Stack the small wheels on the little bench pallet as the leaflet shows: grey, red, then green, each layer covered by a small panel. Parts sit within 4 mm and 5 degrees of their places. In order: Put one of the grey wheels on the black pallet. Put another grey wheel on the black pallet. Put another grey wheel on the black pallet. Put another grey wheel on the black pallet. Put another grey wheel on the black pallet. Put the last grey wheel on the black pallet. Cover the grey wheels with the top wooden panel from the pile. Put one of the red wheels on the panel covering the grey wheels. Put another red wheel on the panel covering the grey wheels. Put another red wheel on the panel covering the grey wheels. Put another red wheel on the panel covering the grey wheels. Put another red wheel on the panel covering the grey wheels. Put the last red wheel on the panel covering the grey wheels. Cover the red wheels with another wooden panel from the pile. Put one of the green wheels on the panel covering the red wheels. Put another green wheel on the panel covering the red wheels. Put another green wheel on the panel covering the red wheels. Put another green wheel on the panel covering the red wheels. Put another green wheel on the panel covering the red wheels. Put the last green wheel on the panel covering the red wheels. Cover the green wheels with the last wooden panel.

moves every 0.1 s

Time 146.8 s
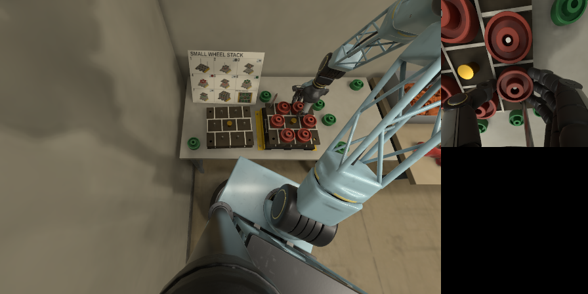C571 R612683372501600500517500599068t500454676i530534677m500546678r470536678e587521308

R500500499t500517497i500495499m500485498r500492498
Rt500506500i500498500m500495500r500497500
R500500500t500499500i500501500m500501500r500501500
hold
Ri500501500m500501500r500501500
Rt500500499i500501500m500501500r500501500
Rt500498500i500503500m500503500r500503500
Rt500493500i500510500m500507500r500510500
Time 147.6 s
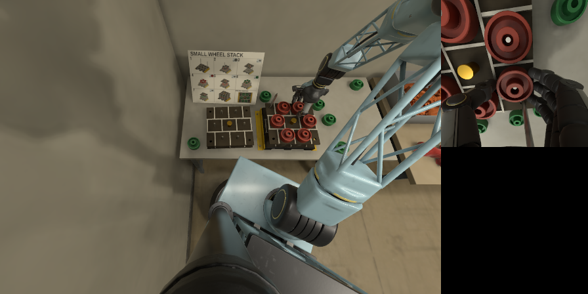C571 R612683373501600500517500599074t500452675i530536678m500549678r470539678e587521309

R500499500t500489500i500518500m500509500r500518500
R499490500500500501500t500492500r500513500
R497479500t500496500m500503500
R488471500500498501500t500501500i500503500m500499500r500501500
R475470501500494501500t500501500
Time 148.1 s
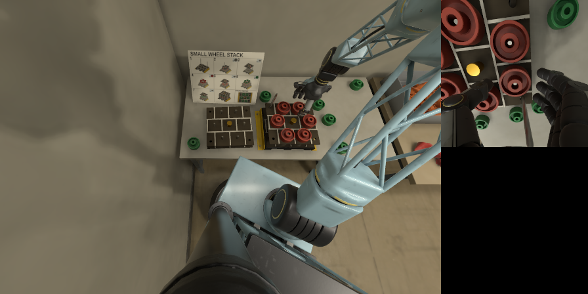C571 R609675373500600500516500599090t500443676i530553678m500556678r470554678e585517304

R462479503500491500500m500497500
R452490503500490500500
R448501504500489500500
R447506503499489500500
R447509502499489501500
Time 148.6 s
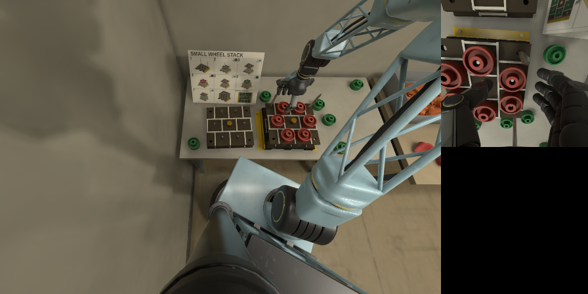C571 R585671374501600500497500600087t500444676i530553678m500554678r470554678e574513301

R448510503500489501500
R448510501500489501500
R448510499500489500500
R448510496500489500500
R449510492500489501500
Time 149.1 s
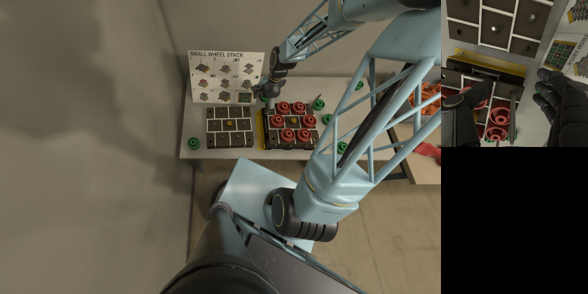C571 R556676374501600500476501597087t500444676i530553678m500554678r470554678e564515306

R451510487500489501500
R452510483500489500500
R452510478500489500500
R454510475501489501500
R459509473500490501500
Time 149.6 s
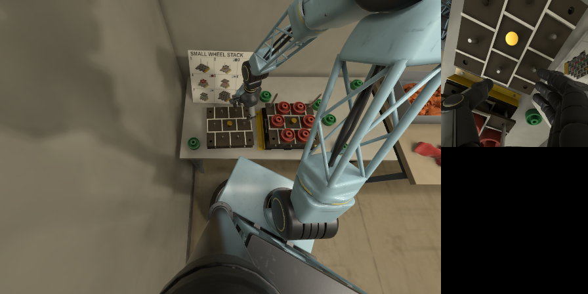C571 R530682364500600500456500590087t500444676i530553678m500554678r470554678e552516306

R463508474500491501500
R472506480500492500500
R481504486500495500500
R491502493
hold
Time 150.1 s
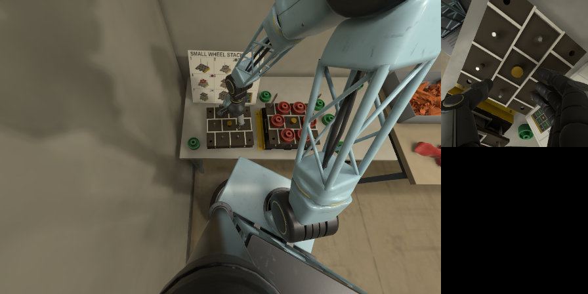C571 R517685355500600500447500585087t500444676i530553678m500554678r470554678e545516305

hold
hold
hold
R499512499500499500500t500504500i500496500m500496500r500496500
R498524499t500507500i500493500m500493500r500493500
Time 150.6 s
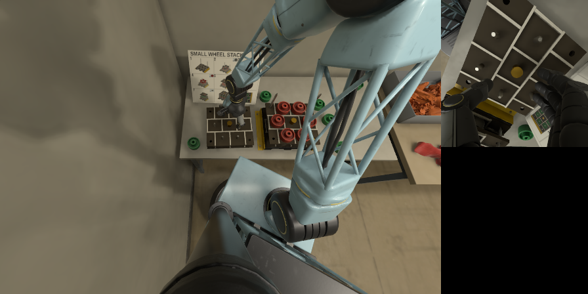C571 R517687355500600500446500584086t500444676i530553678m500553678r470553678e544517307

R498525500t500510500i500490500m500490500r500490500
R499518500t500512500i500489500m500489500r500489500
R501511499t500512500i500488500m500488500r500488500
R501506500t500502500i500499500m500499500r500499500
Rt500509498i500495499m500495499r500495499
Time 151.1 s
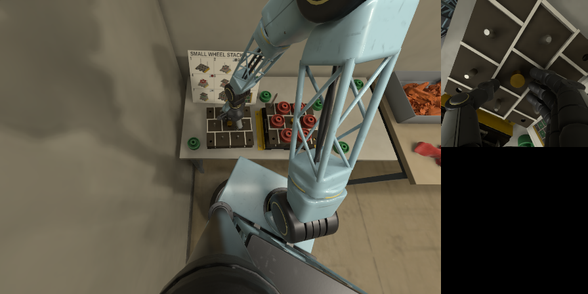C571 R516696354500600500446500584058t500458676i530539678m500539678r470539678e541522314

R500500499t500502500i500498500m500498500r500498500
Rt500501500i500500501m500499500r500499500
R500500500t500508499i500496500m500496500r500496500
Rt500511500i500492500m500492500r500494499
Rt500513500i500490499m500490499r500494499
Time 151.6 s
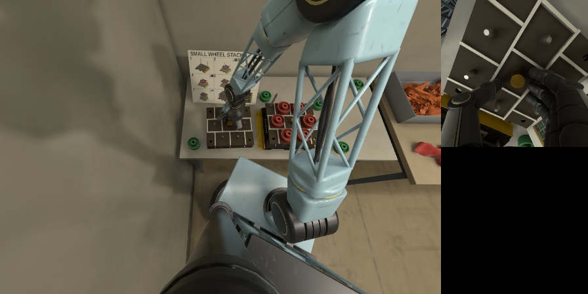C571 R516696354500600500446500584047t500465675i530535678m500535678r470535678e541522314

Rt500518497i500487497m500487497
Rt500518496i500487497m500487497
Rt500518495i500488496m500488496
Rt500516495i500488496m500488496
Rt500515496i500488496m500488496
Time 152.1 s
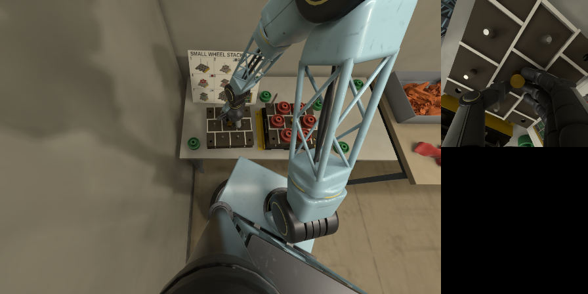C571 R516696354500600500446500584015t500485673i530521675m500523675r470532677e541522314

Rt500515496i500488496m500488496
hold
Ri500488495
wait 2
R499489500
R499477500
R500463500500500501500
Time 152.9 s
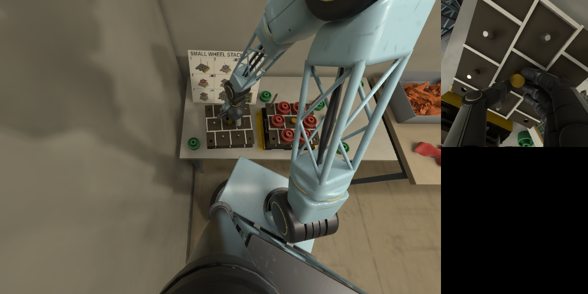C571 R516690354500600500446500584015t500485674i530521675m500523676r470532677e542520310

R501452500
R501446501
R500445500
R501445500
R505445500499501500500
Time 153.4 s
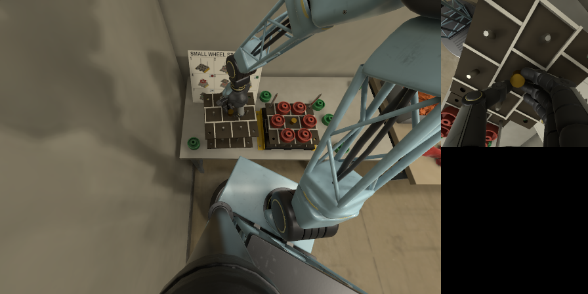C571 R517663354500600500446500584015t500485674i530521675m500523676r470532677e550507290

R514447500
R522451500
R534461500
R544471500500501501500
R550483499
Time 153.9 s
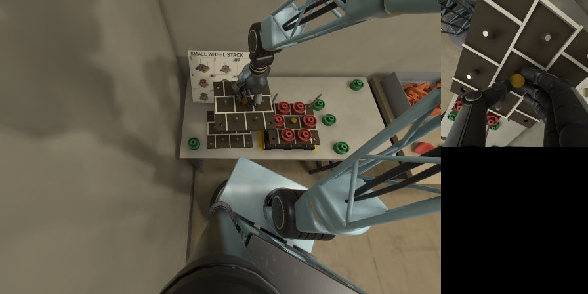C571 R534642354499600501447499585015t500485674i530521675m500523676r470532677e557500270

R552491499499501500500
R553496499
R553498499
R553498498
R553498498500501499500
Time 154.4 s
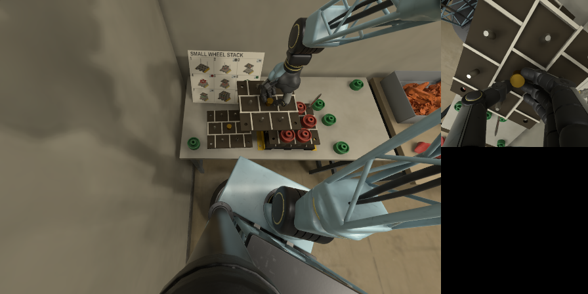C571 R562642353499600499448500585014t500485674i530521675m500523676r470532677e562499266

R554499498
R553499498
R553499499
R553498499500501500500
R551498498
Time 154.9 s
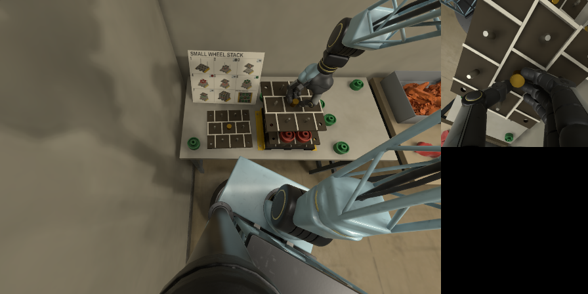C571 R591642353499600499449500586015t500485674i530521675m500523676r470532677e568499267

R546498498
R535498499
R524498500
R511498499
hold
